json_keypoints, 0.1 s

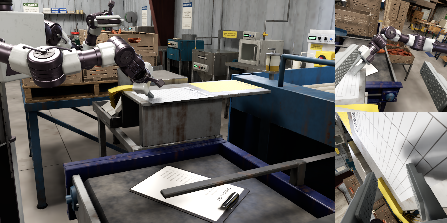R 587 185 250, 0 84 -55, 1 -55 -84, 46. L 336 300 505, 53 -84 -7, -84 -53 -3, 104. Camera 1074 -999 520, -32 91 -27, 94 34 1
{"right": {"points": [586.9, 84.6, 315.7, 586.4, 203.2, 277.6, 587.2, 166.7, 222.0]}, "left": {"points": [272.3, 400.7, 513.2, 284.1, 266.5, 502.9, 388.8, 332.8, 506.7]}}

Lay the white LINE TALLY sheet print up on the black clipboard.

{"right": {"points": [586.8, 51.5, 310.4, 586.0, 170.4, 272.0, 586.4, 131.0, 214.0]}, "left": {"points": [273.5, 400.3, 513.5, 285.4, 266.1, 503.1, 390.1, 332.4, 507.0]}}
